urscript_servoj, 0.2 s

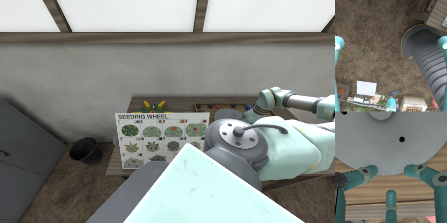R joints 81 138 -110 105 -110 74 -61, -25 -648 901, 0 0 -100, -100 -8 0, 46, tips 0 -31 146, 27 15 147, -26 15 146. L joints 116 35 -92 90 -114 128 -79, 496 189 1208, 0 0 -100, 0 -100 0, 142, tips 0 82 147, 71 -41 147, -71 -41 147. Torso joints 410. Base. Head -50 46. Camera 74 -63 1447, 45 -53 -72, -77 -64 0
servoj([1.4105, 2.4148, -1.9259, 1.8239, -1.9182, 1.2842, -1.0571]) # right
rq_move(173) # right
set_thumb([0.000, -0.031, 0.146]) # right
set_index([0.027, 0.015, 0.147]) # right
set_middle([-0.026, 0.015, 0.146]) # right
servoj([2.0320, 0.6101, -1.6141, 1.5713, -1.9892, 2.2395, -1.3773]) # left
rq_move(0) # left
set_thumb([0.000, 0.082, 0.147]) # left
set_index([0.071, -0.041, 0.147]) # left
set_middle([-0.071, -0.041, 0.147]) # left
set_torso([0.410])
set_base([0.000, 0.000, 0.0000])
set_head([-0.8727, 0.8020])

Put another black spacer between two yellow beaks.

servoj([1.4392, 2.4742, -1.9681, 1.5824, -1.8227, 1.2856, -1.2482]) # right
servoj([2.0361, 0.6079, -1.6159, 1.5664, -1.9885, 2.2425, -1.3815]) # left
set_torso([0.409])
set_base([0.000, 0.000, 0.0002])
